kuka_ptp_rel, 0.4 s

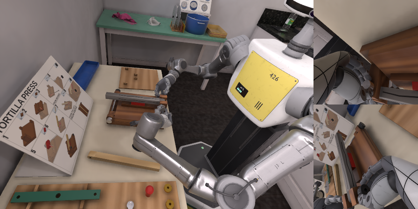R joints -23 36 14 128 -103 55 -95, 413 -251 107, 36 93 -9, 65 -32 -69, 21, tips 15 32 134, 26 68 135, 6 70 135, -11 45 63. L joints 54 20 -58 75 -65 84 -42, 452 -147 106, -42 -91 -4, 54 -29 79, 16, tips 16 -35 134, 26 -67 134, 7 -67 135, -12 -47 60. Torso joints 685. Base. Camera 751 352 663, -34 -65 -68, -93 33 15

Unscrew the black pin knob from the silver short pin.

R: PTP_REL {A1 -4.19, A2 -12.43, A3 -3.59, A4 -5.42, A5 16.21, A6 -15.10, A7 -51.06}
R: GRIP(8.1)
R: SET_thumb({thumb_x -1.0, thumb_y -20.0, thumb_z 7.0})
R: SET_index({index_x 1.4, index_y 7.3, index_z 2.3})
R: SET_middle({middle_x -0.1, middle_y 12.2, middle_z 4.8})
R: SET_ring({ring_x 0.0, ring_y 0.3, ring_z 0.4})
L: PTP_REL {A1 0.19, A2 -5.52, A3 -2.21, A4 -13.11, A5 13.01, A6 10.93, A7 11.25}
L: GRIP(1.6)
L: SET_thumb({thumb_x 0.1, thumb_y -1.4, thumb_z -0.2})
L: SET_index({index_x -0.3, index_y 1.4, index_z 0.0})
